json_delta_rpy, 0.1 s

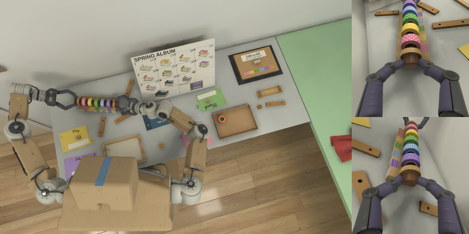R 475 91 55, 29 83 -48, 89 -5 45, 22, tips 0 -20 146, 0 18 146. L 492 328 55, 3 -79 -61, -99 6 -12, 22, tips 0 20 145, 0 -18 145. Base. Camera 101 -214 1264, 24 -1 -97, 0 -100 1

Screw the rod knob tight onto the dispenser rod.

{"right": {"position": {"x": -0.1, "y": 0.4, "z": 0.0}, "grip": 0.05, "thumb": {"thumb_x": 0.0, "thumb_y": -0.9, "thumb_z": 0.9}, "index": {"index_x": 0.0, "index_y": 1.9, "index_z": 1.4}}, "left": {"position": {"x": 0.3, "y": 0.6, "z": -0.1}, "grip": 0.05}}
